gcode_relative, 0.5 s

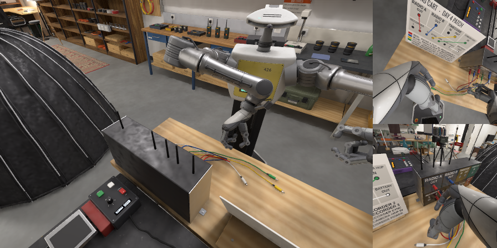R 579 -22 1052, 38 28 -88, 41 -90 -11, 13, tips 16 30 122, 18 72 123, 7 47 80, -11 43 71. L 589 244 1184, -45 -75 -49, -64 -11 76, 13, tips 16 -30 122, 18 -72 124, 6 -46 80, -11 -43 71. Base. Camera 1086 -17 1576, -71 -29 -64, -36 93 -3

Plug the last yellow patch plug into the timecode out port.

T1 G91 G1 X-11.7 Y87.0 Z-67.0 A-3.8 B-0.6 C18.2 S13.3
T2 G91 G1 X0.0 Y0.0 Z0.0 A0.0 B0.0 C0.0 S12.4
